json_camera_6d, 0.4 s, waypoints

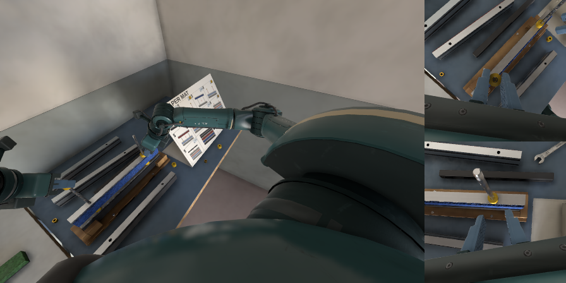R -244 32 602, -49 52 70, 25 -69 68, 34. L -401 115 418, -1 24 97, 100 -3 1, 19. Base. Camera 605, 0 -70 -71
{"right": {"position": [-0.244, 0.032, 0.602], "rotation": [-0.838, -0.504, -0.210, 0.247, -0.692, 0.679], "gripper": 0.034}, "left": {"position": [-0.401, 0.115, 0.418], "rotation": [-0.028, -0.970, 0.241, 1.000, -0.026, 0.014], "gripper": 0.019}, "base": [0.000, 0.000, 0.000]}

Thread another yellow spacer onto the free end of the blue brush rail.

{"right": {"position": [-0.244, 0.032, 0.603], "rotation": [-0.838, -0.504, -0.210, 0.247, -0.692, 0.679], "gripper": 0.034}, "left": {"position": [-0.402, 0.148, 0.451], "rotation": [-0.016, -0.970, 0.241, 1.000, -0.013, 0.014], "gripper": 0.013}, "base": [0.000, 0.000, 0.000]}
